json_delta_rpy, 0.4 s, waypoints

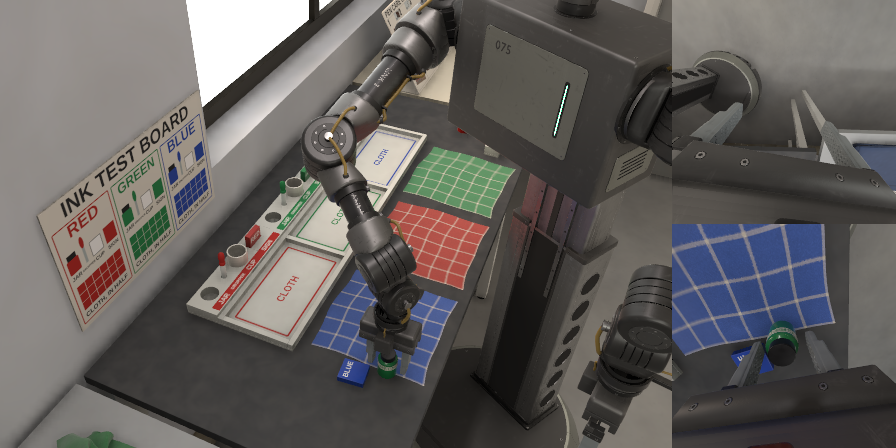R 414 22 38, 0 0 -100, -50 86 0, 58. L 328 401 222, 0 0 -100, 94 33 0, 110. Base. Camera 955 609 1075, -44 -62 -65, -82 57 0

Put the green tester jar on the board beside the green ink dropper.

{"right": {"position": {"x": -0.2, "y": -0.4, "z": -1.6}, "rotation": {"roll": -0.3, "pitch": -0.5, "yaw": 0.0}, "grip": 0.47}}
